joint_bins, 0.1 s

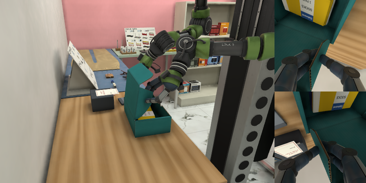R joints -33 -20 108 -39 -73 -35, 436 -81 157, 63 31 -71, -10 94 32, 0, tips 0 -9 143, 12 4 145, -12 8 145. L joints -31 -23 110 -40 -76 -30, 422 122 157, 67 -23 -71, -2 95 -32, 0, tips 0 5 143, 12 -8 146, -12 -9 145. Torso joints 833. Base. Camera 610 748 464, -21 -90 -39, -97 23 0

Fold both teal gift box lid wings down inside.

119 123 119 108 138 155 0 128 128 128 128 128 128 128 128 128 117 124 118 109 135 156 0 128 128 128 128 128 128 128 128 128 128 128 128 128
